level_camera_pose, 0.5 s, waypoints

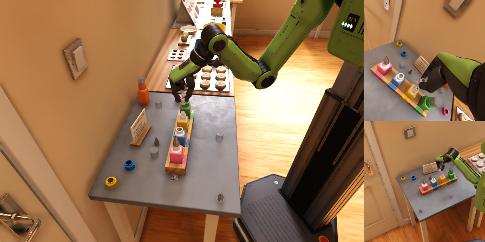R -9 465 659, 2 100 -1, -100 2 -6, 3, tips 15 32 124, 16 56 126, 7 45 62, -10 43 56. Base. Camera 657, -1 65 76, 100 2 0
R498616415502600499400502494003t500500500i500500500m500500500r500500500 B500500500

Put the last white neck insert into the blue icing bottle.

R495627399500600500405500469000t501514495i502486495r499500500
